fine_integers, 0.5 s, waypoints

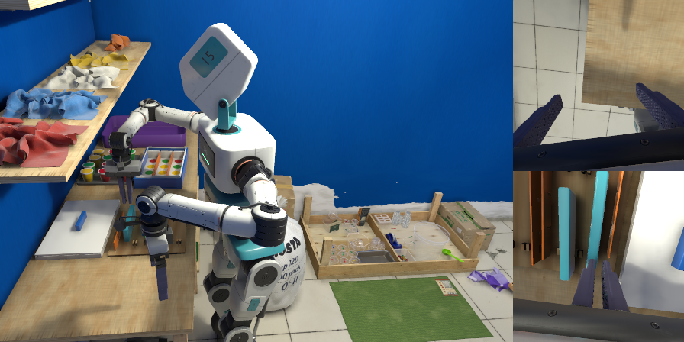R 421 -191 102, -1 0 -100, 96 -27 -1, 12. L 380 349 162, 0 0 -100, 0 -100 0, 128. Base. Camera 462 1201 956, -35 -81 -47, -93 37 5
42056,-19129,10180,-24997,-18980,74,1179,37983,34946,16241,-31408,-14,-17,12800,0,0,0

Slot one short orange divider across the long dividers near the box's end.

46947,-8637,8984,-24906,-19184,-79,1179,37965,34960,16181,-31421,-15,-13,12800,-2,-1,3
